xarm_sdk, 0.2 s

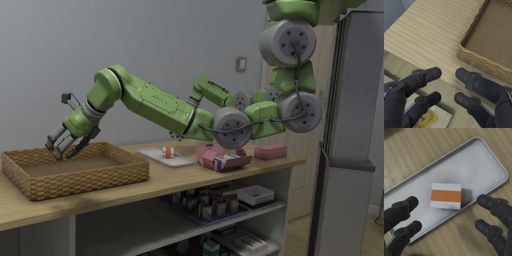R 521 -452 907, 38 17 -91, 37 -93 -2, 74, tips 19 -45 146, 18 45 147, -18 45 147, -18 -45 147. L 638 287 985, 63 -11 -77, -18 -98 0, 17, tips 18 17 147, 18 -16 147, -18 -16 147, -18 17 146. Base. Camera 94 1146 1242, 21 -96 -18, -97 -23 6
right.set_servo_cartesian([521.0, -451.6, 907.4, -178.6, -24.9, 21.0])
right.set_gripper_position(501)
right.move_thumb(18.6, -45.1, 146.2)
right.move_index(18.4, 45.2, 146.9)
right.move_middle(-18.4, 44.8, 146.5)
right.move_ring(-18.4, -44.9, 146.6)
left.set_servo_cartesian([638.2, 286.8, 984.6, -179.9, -40.1, -10.2])
left.set_gripper_position(114)
left.move_thumb(18.4, 16.6, 146.6)
left.move_index(18.4, -16.4, 146.6)
left.move_middle(-18.4, -16.5, 146.7)
left.move_ring(-18.4, 16.7, 146.4)
base.move(0.0, 0.0, 0.0)

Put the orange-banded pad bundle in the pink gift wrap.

right.set_servo_cartesian([542.9, -436.5, 880.5, -179.2, -24.5, 17.3])
right.set_gripper_position(500)
right.move_thumb(18.5, -45.0, 146.2)
right.move_index(18.4, 45.1, 147.0)
right.move_middle(-18.4, 44.7, 146.6)
right.move_ring(-18.4, -45.4, 146.7)
left.set_servo_cartesian([638.1, 286.9, 984.7, -180.1, -40.1, -10.1])
left.move_thumb(18.4, 16.4, 146.5)
left.move_index(18.4, -16.5, 146.5)
left.move_middle(-18.4, -16.6, 146.4)
left.move_ring(-18.4, 17.0, 146.5)
